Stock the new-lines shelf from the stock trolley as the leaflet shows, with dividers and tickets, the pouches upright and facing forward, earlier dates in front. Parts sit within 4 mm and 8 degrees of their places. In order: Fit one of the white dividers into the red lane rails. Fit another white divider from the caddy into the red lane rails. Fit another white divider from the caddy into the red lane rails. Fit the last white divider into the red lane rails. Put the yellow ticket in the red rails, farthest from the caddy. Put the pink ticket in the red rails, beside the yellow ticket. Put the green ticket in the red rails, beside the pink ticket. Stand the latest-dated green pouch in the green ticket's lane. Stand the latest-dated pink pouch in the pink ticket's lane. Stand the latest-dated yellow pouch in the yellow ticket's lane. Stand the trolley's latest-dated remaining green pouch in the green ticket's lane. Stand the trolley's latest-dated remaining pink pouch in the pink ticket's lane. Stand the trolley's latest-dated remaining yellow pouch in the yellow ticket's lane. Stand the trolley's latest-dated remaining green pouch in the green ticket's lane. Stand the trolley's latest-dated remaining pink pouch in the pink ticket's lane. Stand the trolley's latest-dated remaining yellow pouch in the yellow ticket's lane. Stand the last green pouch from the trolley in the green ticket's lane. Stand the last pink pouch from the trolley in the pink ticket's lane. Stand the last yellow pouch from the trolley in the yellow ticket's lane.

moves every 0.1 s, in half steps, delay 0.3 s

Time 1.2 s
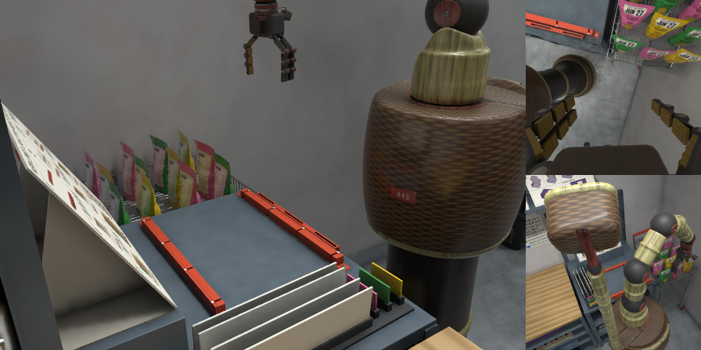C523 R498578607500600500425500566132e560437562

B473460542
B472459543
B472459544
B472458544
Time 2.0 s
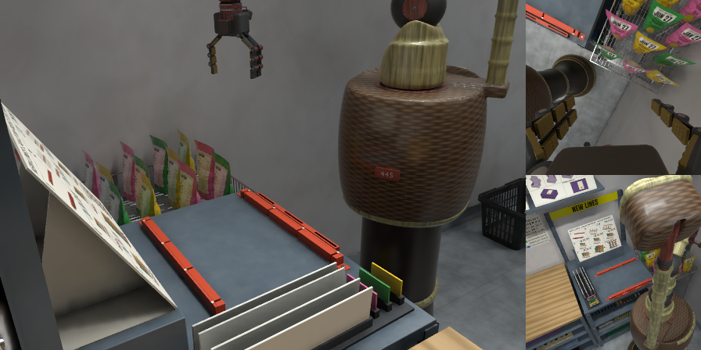C523 R471578617500600500411500545132e543437587

B473461541
B474462539
B475463538
B476465536
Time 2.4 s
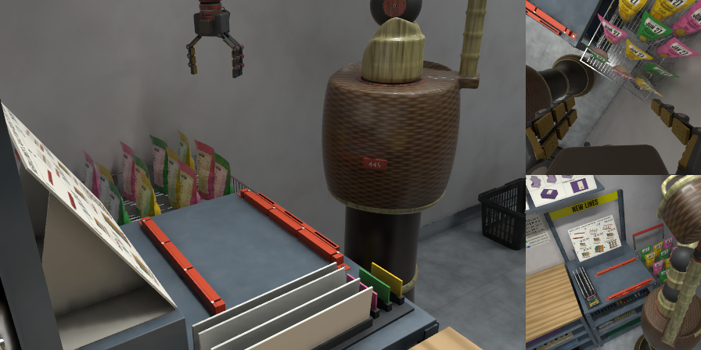C523 R457578619500600500406500534132e533437598

B478468534
B480471531
B482473528
B483476525
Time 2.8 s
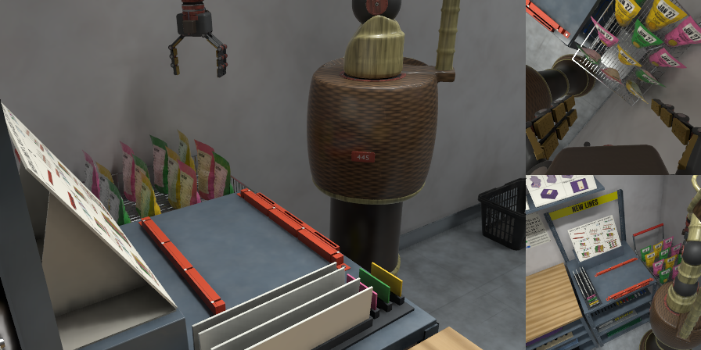C523 R445578620500600500403500524132e522437607

B485480522
B488483518
B491486514
B493490511
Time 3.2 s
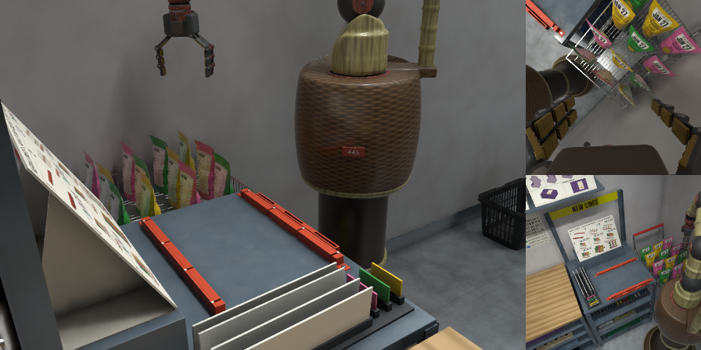C523 R438578620500600500402500518132e515436612

B495494507
hold
hold
hold
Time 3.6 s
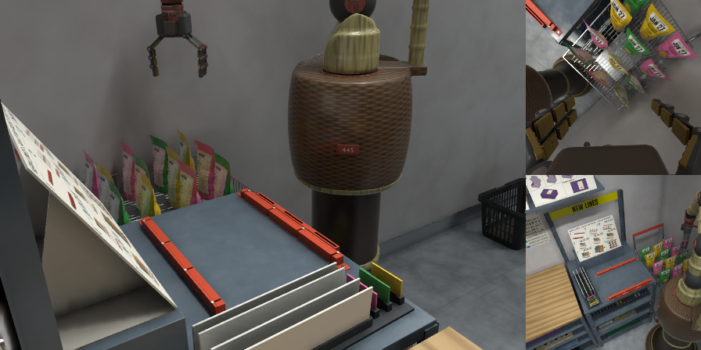C523 R434578619500600500401500515132e511436615

hold
hold
hold
hold
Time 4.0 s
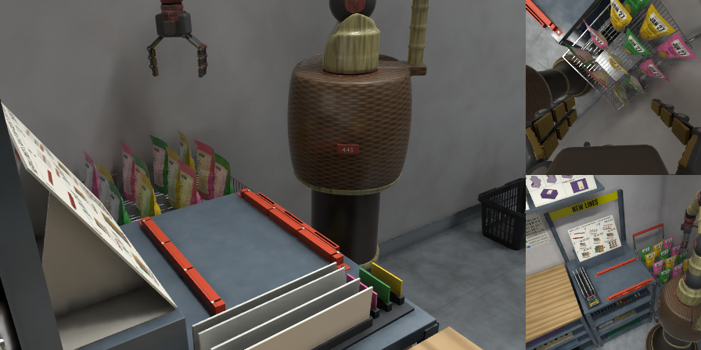C523 R434578619500600500401500515132e511437615

hold
hold
R503500500
R501508501e494514500
R501522501e496528501
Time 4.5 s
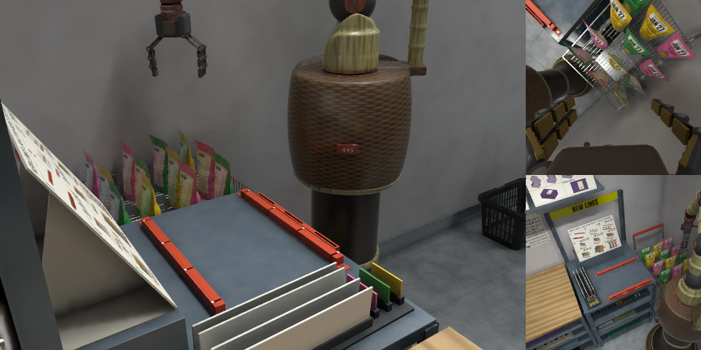C523 R434578619500600500401500515132e511437615

R503536503e496542501
R504546502e493548501
R504550502e492550500
R504548502e492550500
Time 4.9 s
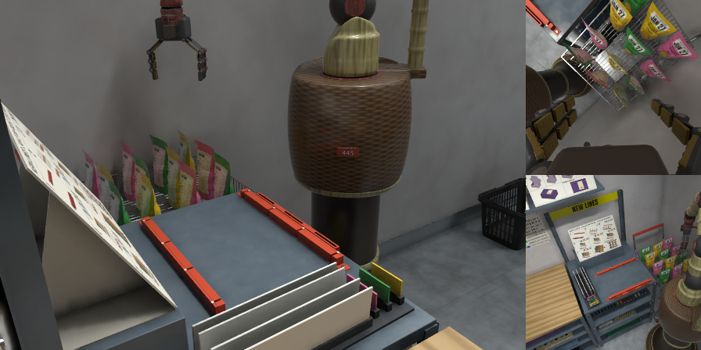C523 R434583619500600500401500515132e510441615

R501544501e494548500
R501540501e496546501
R501536501e497544500
R501536501e497544500
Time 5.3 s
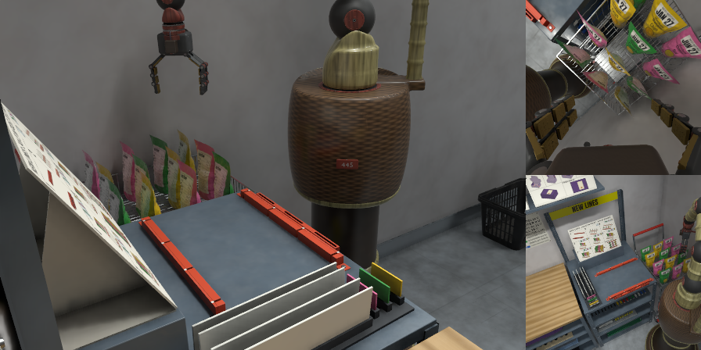C523 R434595619500600500401500515132e509451615

R501538501e497544500
R504542502e494546500
R503538503e496544501
R503536503e497542500
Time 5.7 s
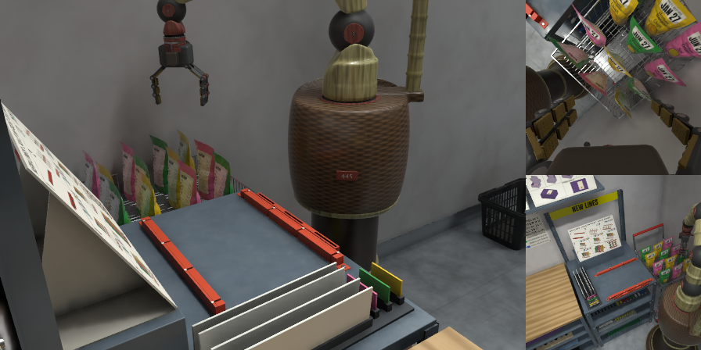C523 R434602619500600500401500515132e510459615

R501534501e497542500
R503536500e497542500
R503528500e500540500
R501516501e503528500
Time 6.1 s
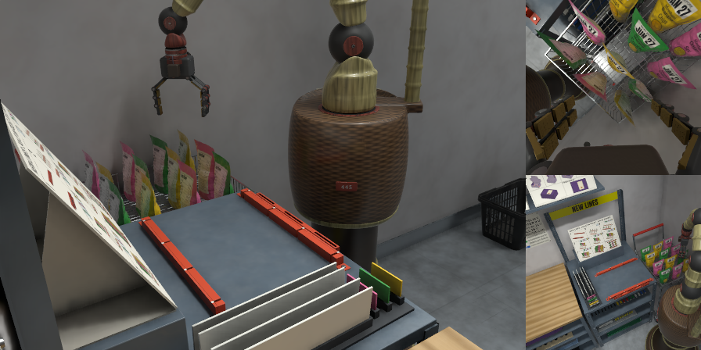C523 R434611619500600500401500515132e510468615

R501502501
hold
hold
hold
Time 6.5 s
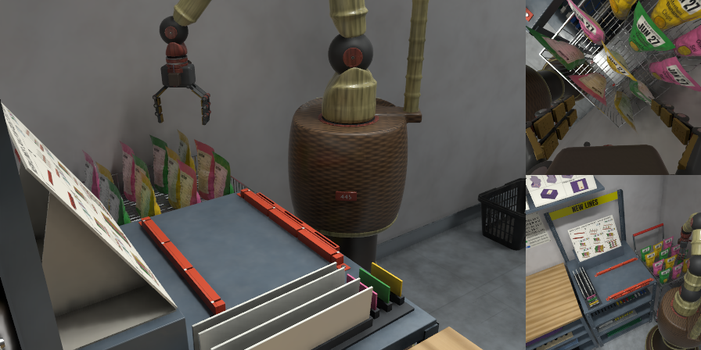C523 R434615619500600500401500515132e511473615

hold
R514498476500504500460
R527496450500508500460
R541494418500510500460
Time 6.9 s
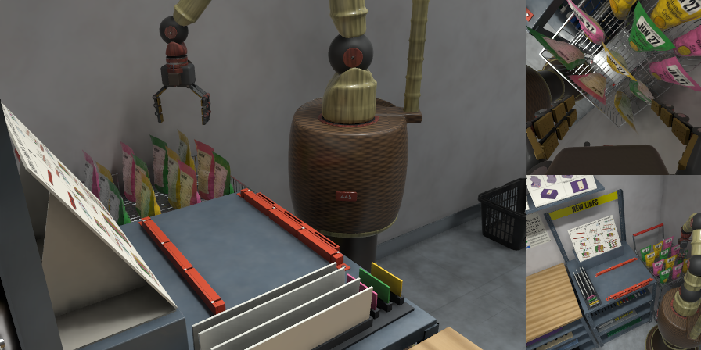C523 R434615619500600500401500515132e511473615

R547492401500512500500
R552496391500514500500
R552496391497516500460
R550496393497514500460
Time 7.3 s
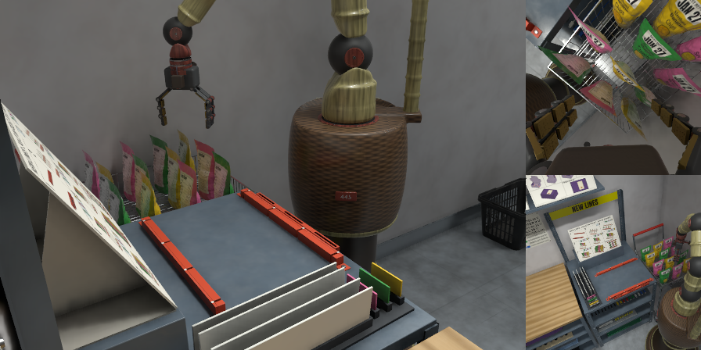C523 R440614605499600501402499522131e516471609

R550494393496514498460
R550494393499514499460
R552494391499516499460
R552494391497514500460
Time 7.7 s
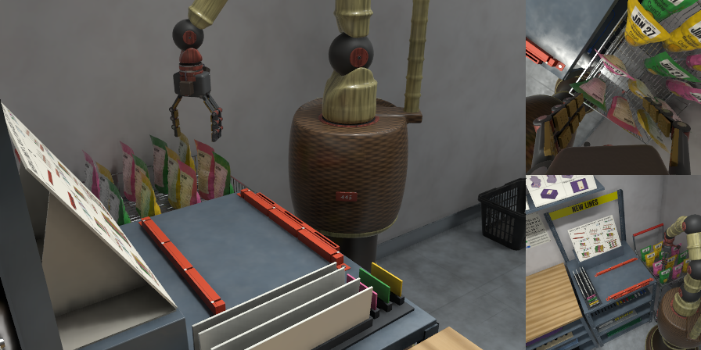C523 R450614582499600501405499532099e522469601

R552494391496514498460
R550494393496514498460
R549494391496516498460
R550494390497516500463
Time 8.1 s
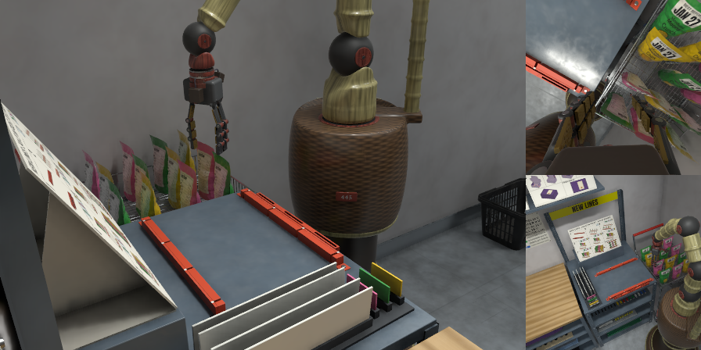C523 R462613557499600501410499543058e526468593

R552494391499516499500
R552494391499514499500
R549494391496514498500
R552494391496514498500
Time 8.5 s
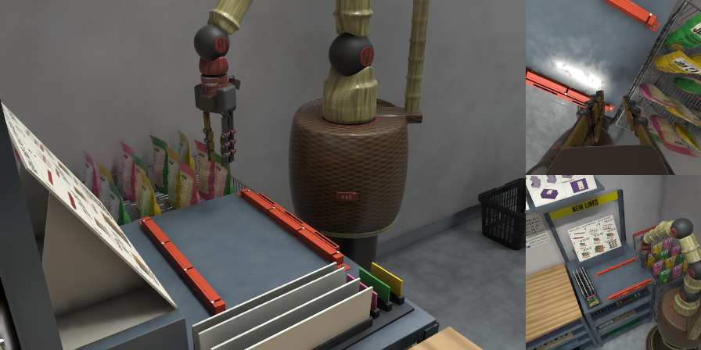C523 R470612538499600501414498552026e529469585

R552492391497516500500
R552494391499516499500
R550494390499516499500
R550494390499514499500
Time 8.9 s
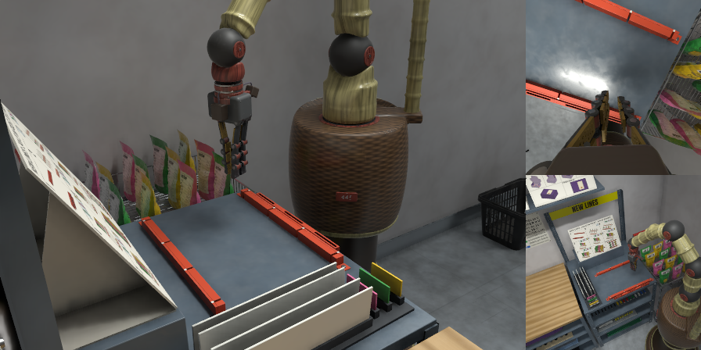C523 R482612513499600501421499562016e531471575

R549492391497514500500
R550494393497514500500
R549494391497516500500
R550494390497516500500
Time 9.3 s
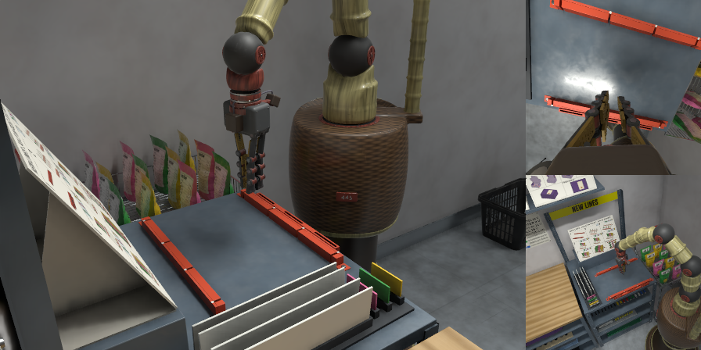C523 R492611490499600501428499569016e533475563

R550494390499516499500
R550492393499514499500
R550492393497514500500
R550494393496514498500
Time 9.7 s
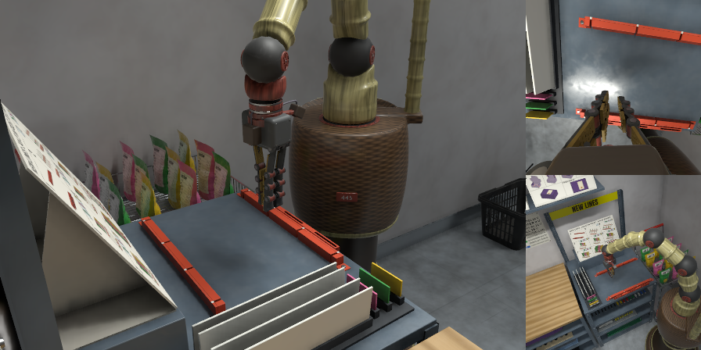C523 R502610468500600502436498577016e535481550

R549496394497514500500
R543506400
R540520411
R529536440
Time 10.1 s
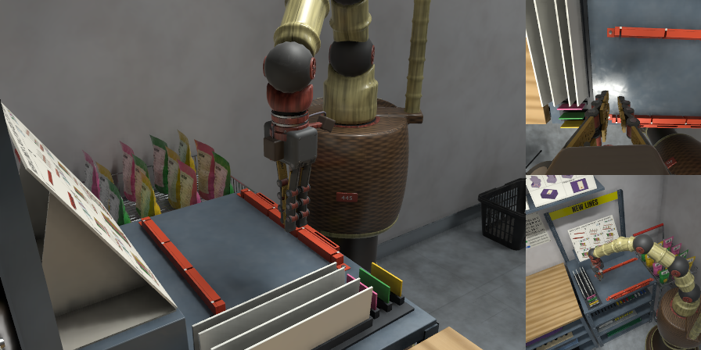C523 R510610448500600501443499582016e538490537

R515542467
R505528490
hold
R498496504
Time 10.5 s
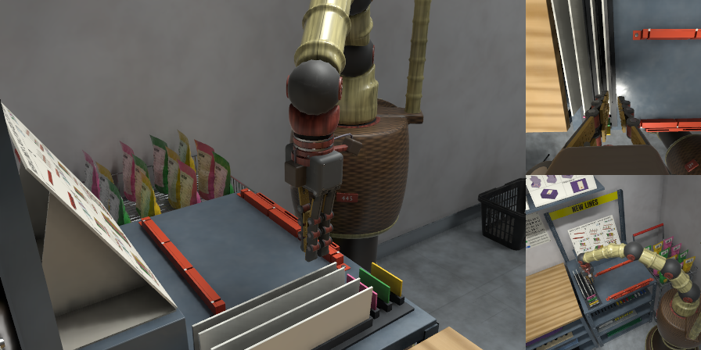C523 R517617434499600501444499583016e540500527

hold
hold
hold
hold
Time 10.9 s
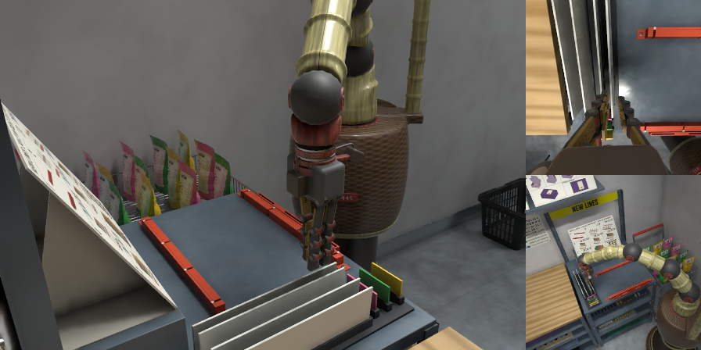C523 R517618434499600500444499583016e540501526

R498494504
hold
hold
hold
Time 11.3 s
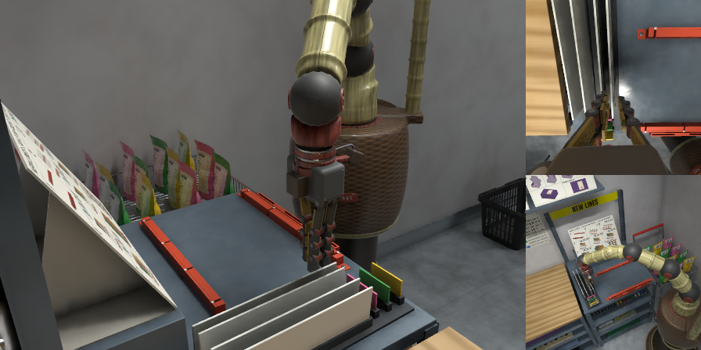C523 R517618434500600500444500583016e540501526

R493514498
R489530494
R492544497
R497540500
R500524503
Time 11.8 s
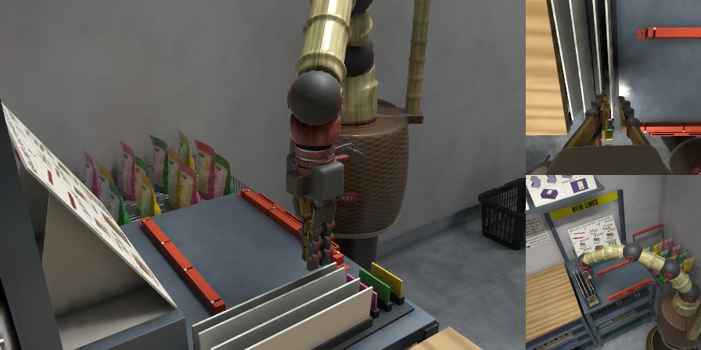C523 R516621434500600500444499583016e539503525

hold
hold
R500494503499500499483
hold
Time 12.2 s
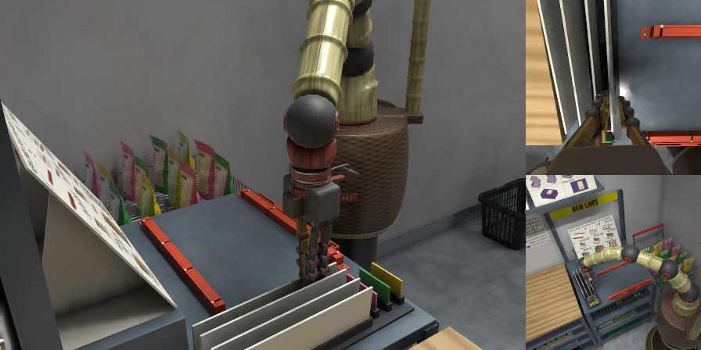C523 R515627433500600500444499583016e539506523

hold
hold
hold
hold
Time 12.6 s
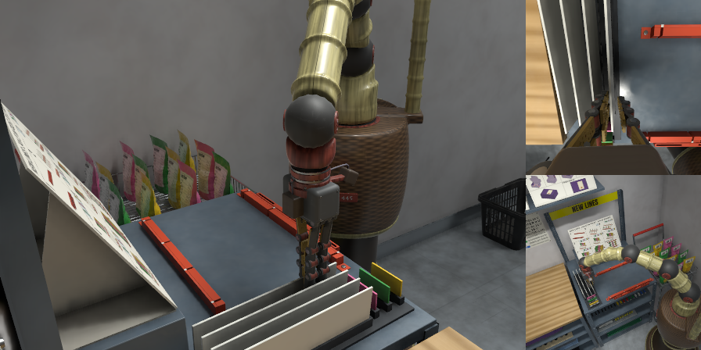C523 R515627433500600500444500583015e538506523

hold
hold
R500492503
R500470503
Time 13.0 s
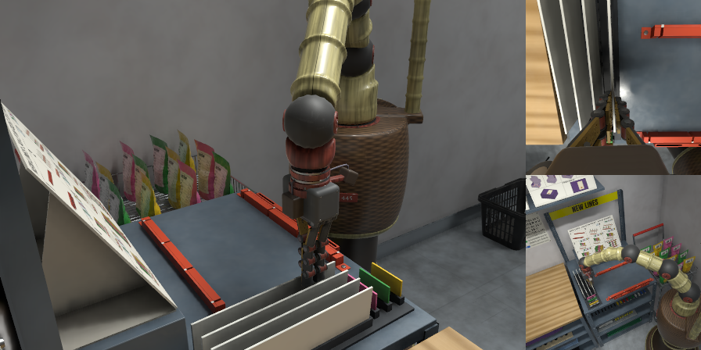C523 R515627433500600500444500583003e538506523

R497446508
R486438538
R474450574
R461470602500502500500
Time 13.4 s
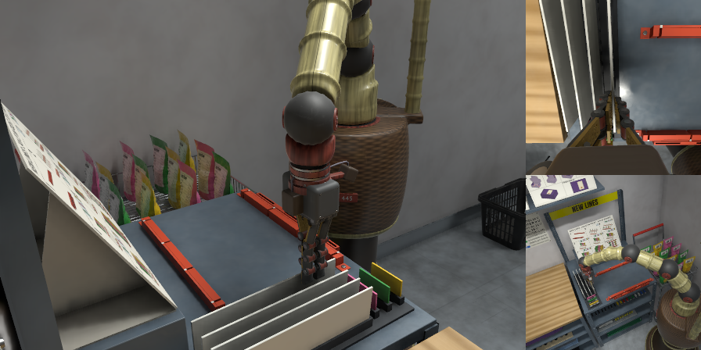C523 R515622433500600500444500583003e539503525

R455486610
R457498612
R458500610
R458498610
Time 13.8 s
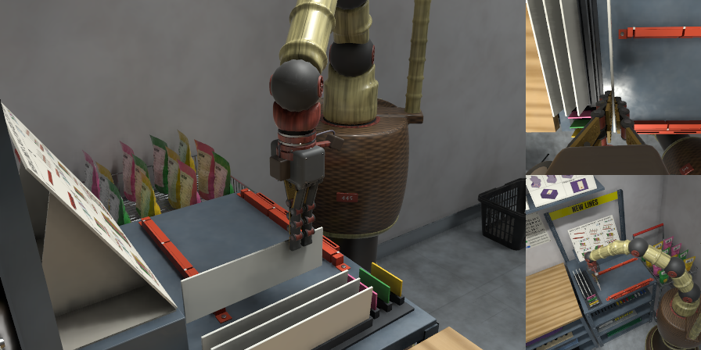C523 R507616454500600499445501583003e537490538

R457496612501502501500
R457496612
R458496613503502500500
R458498613
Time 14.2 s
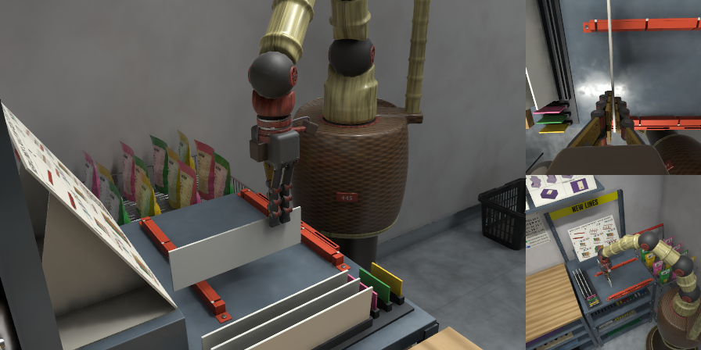C523 R500616473500600499445501584003e534482551

R457496612
R458496610501502501500
R458496610
R460498612
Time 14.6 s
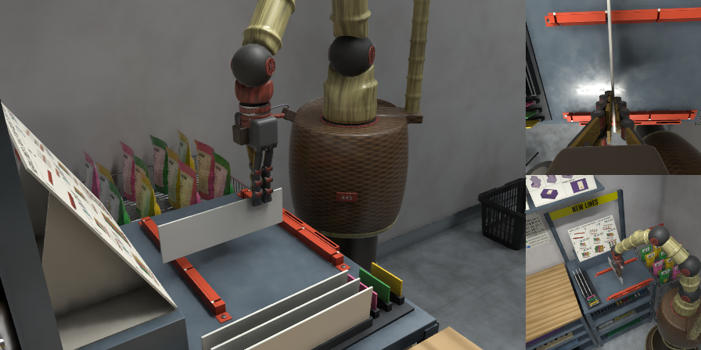C523 R491616496501600499446501584003e532476563

R458496613
R457496612
R458498610501502501500
R460500609
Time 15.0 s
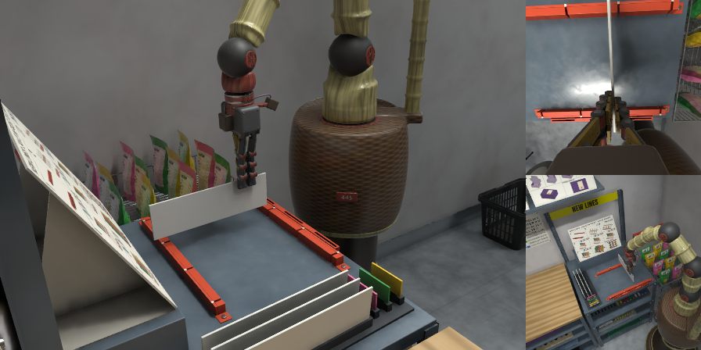C523 R481616521501600499446501584003e530472575

R463502603
R470516580
R483528549
R492524521
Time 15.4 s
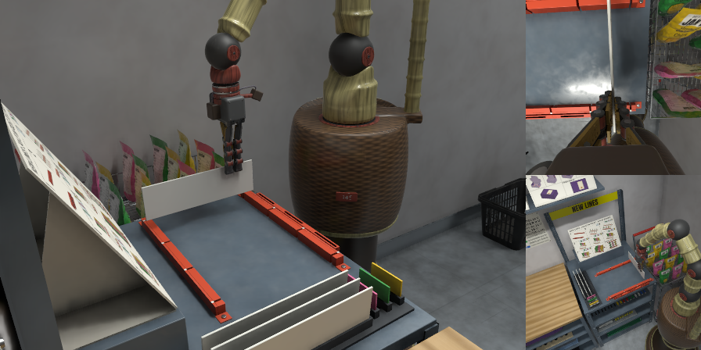C523 R474617540501600499447501585003e529470586

hold
R500496500
hold
hold
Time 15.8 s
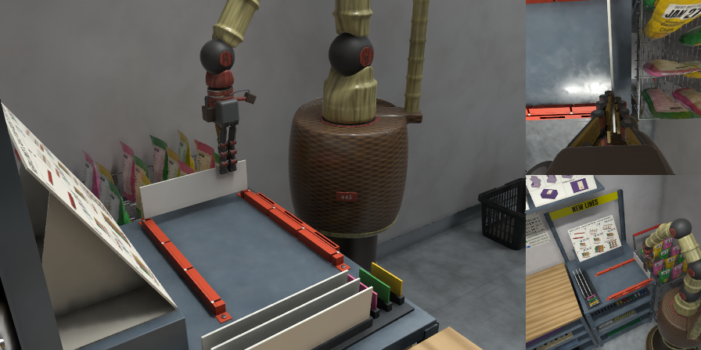C523 R471621546501600500447500585003e526471586

hold
hold
R503496500
hold
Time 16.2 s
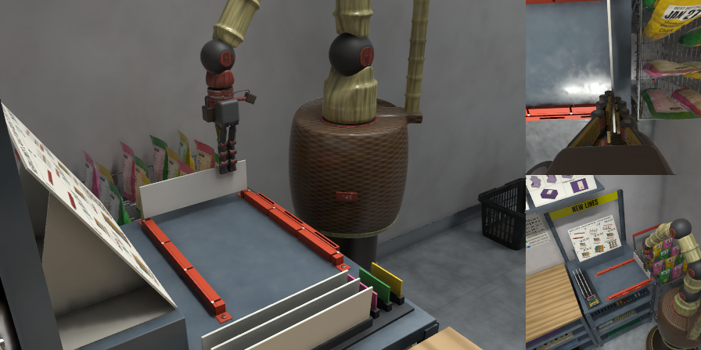C523 R471621547500600500447500585003e526471586

R504496502
hold
hold
hold
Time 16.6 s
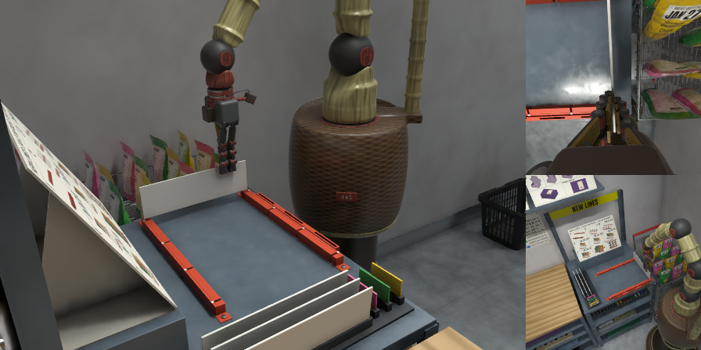C523 R471621546500600500447500585003e526471586

R504496504
R507496504
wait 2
R503498503
hold
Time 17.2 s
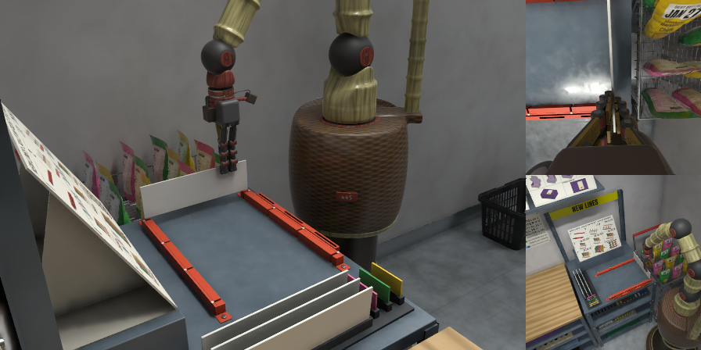C523 R472621547500600500447500585003e526471586

hold
hold
hold
hold
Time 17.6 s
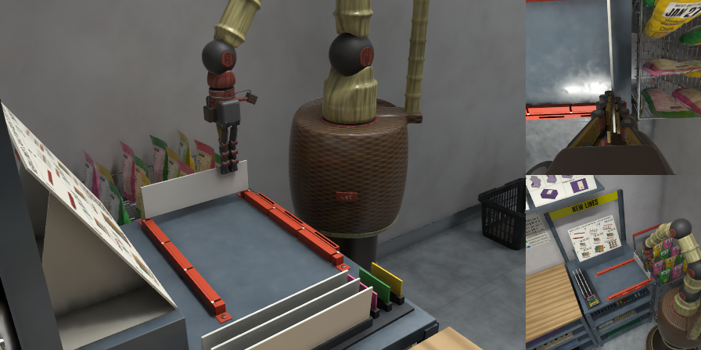C523 R472621547500600500447500585003e526471586

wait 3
R503498503
R503500503
R503502503
R503502500
R503504500
R501506501
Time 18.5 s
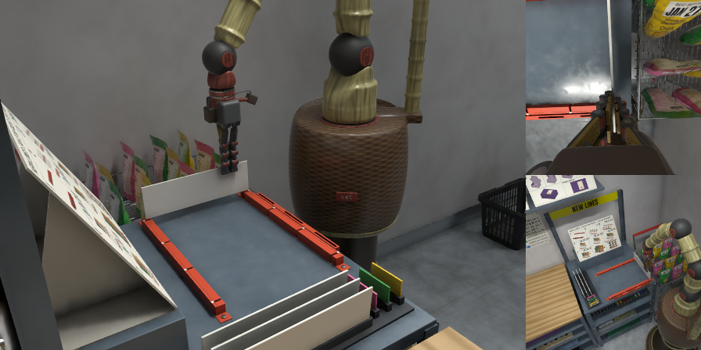C523 R472622547500600500447500585003e526471586

R501510501
R501514501
R503520503
R503520503
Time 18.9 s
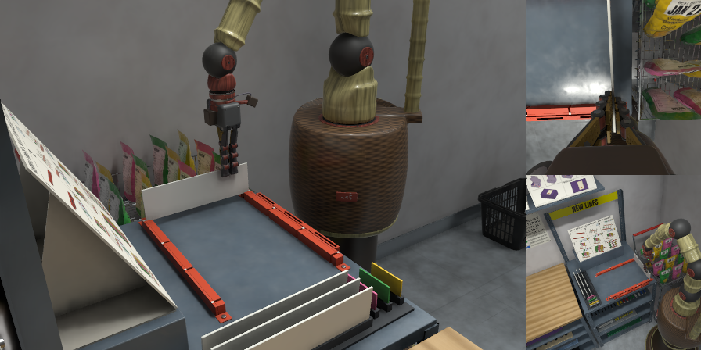C523 R472624547500600500447500585003e525472585

hold
R503500500
hold
hold
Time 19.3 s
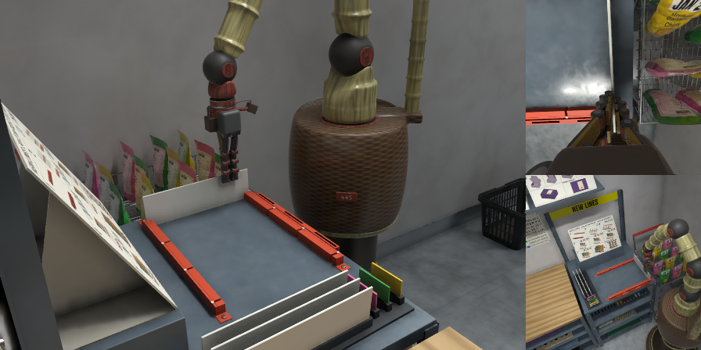C523 R472628547500600500447500585003e523474584

hold
R501498501500500500511
hold
hold
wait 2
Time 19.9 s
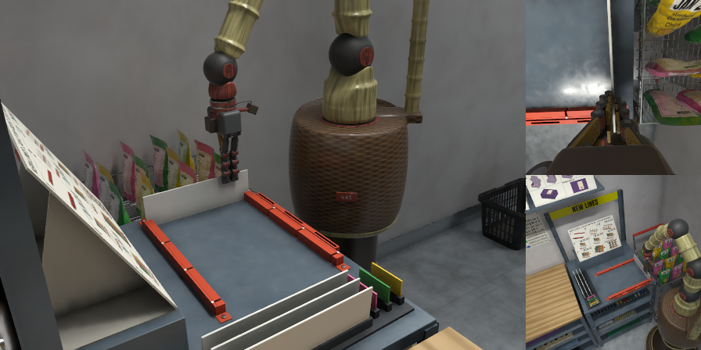C523 R472628547500600500447500585003e522474584

hold
R503482503
R503458503
R507438488
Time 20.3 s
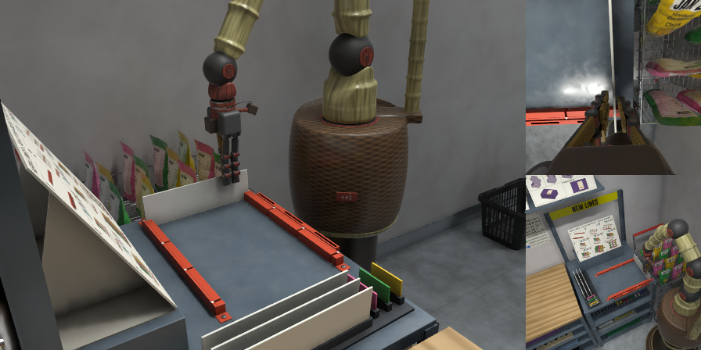C523 R472628547500600500447500585017e522474584

R520432462
R531448430
R537472408
R543494397
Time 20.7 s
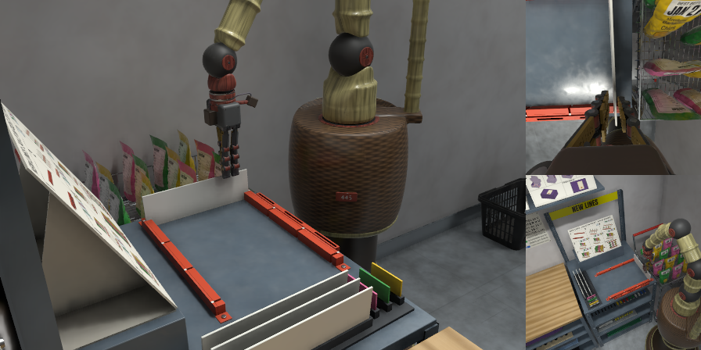C523 R473620545500600500447500585017e528470586

R543498394500498500500
R545498393
R546496397
R546498397
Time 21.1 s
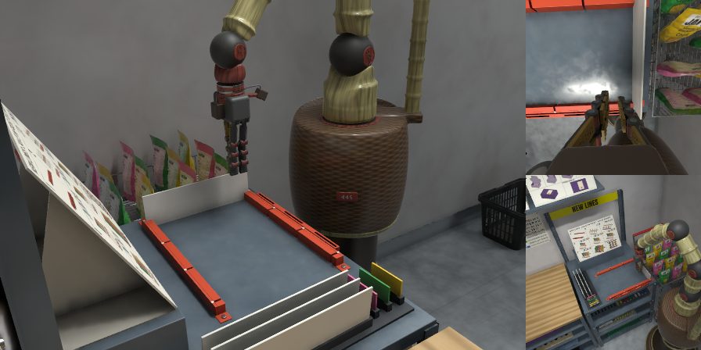C523 R480615526500600501447499585017e531471578

R544498395
R545498393
R545498393497498500500
R545498393
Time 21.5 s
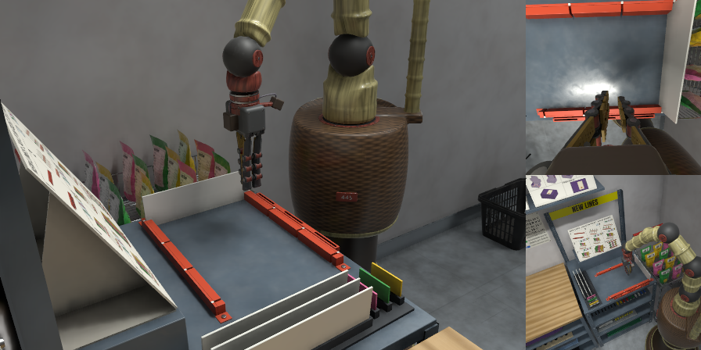C523 R490615502499600501446499584017e532474567

R543498394
R544498395
R543496394
R543496394499498499500
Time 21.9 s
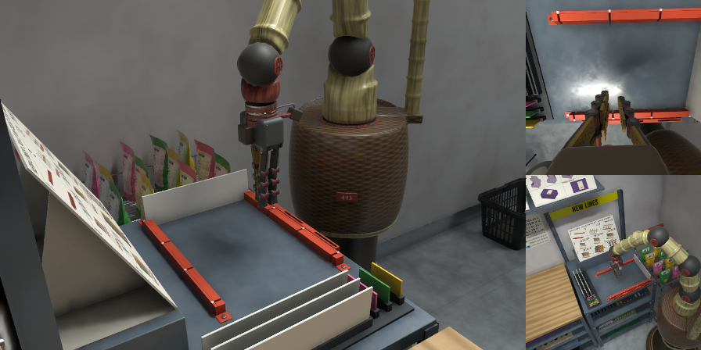C523 R499615480499600501446499584017e534480554

R542498395
R543498397
R543496397
R543496397
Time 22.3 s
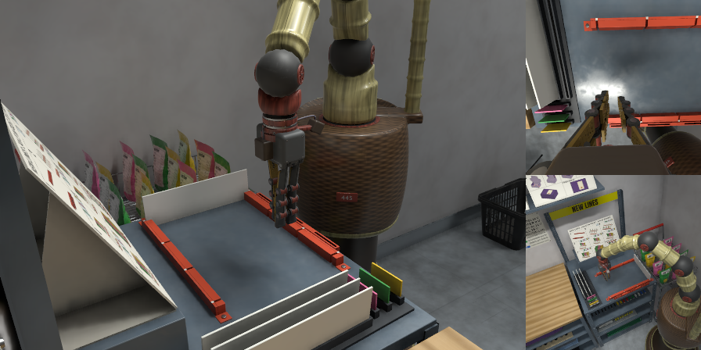C523 R507615458500600501445499584017e537487541

R542500398497498500500
R537506411
R528514433
R514514462
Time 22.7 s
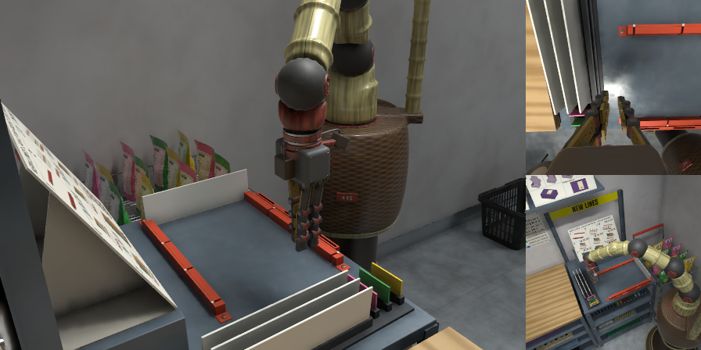C523 R516615437500600501445499583017e540498528

R505508487
R500498500
hold
hold
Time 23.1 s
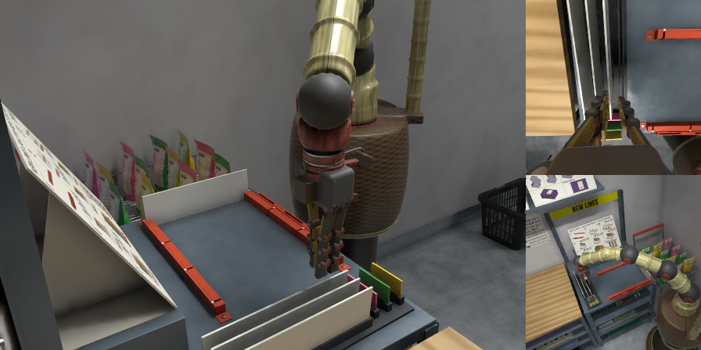C523 R520618427500600501444499583017e541506522

hold
hold
R497498503
hold
